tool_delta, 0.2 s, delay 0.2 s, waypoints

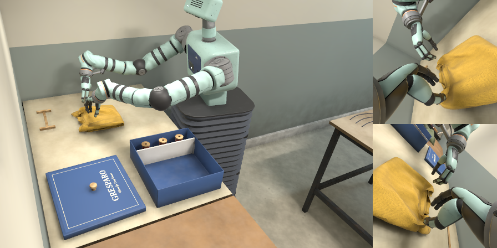R -440 830 1425, -9 99 -9, 9 -8 -99, 30, tips 13 18 105, 18 61 105, 4 61 105. L -377 830 1304, -12 99 -3, 75 7 -66, 30, tips 12 -18 104, 18 -61 105, 4 -61 105. Base. Camera 923, 5 55 83, 100 -8 0

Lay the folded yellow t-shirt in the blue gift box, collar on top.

R502500497500500499501t500500500i500500500m500500500 L503499497501501501501t500500500i500500500m500500500 B501500500
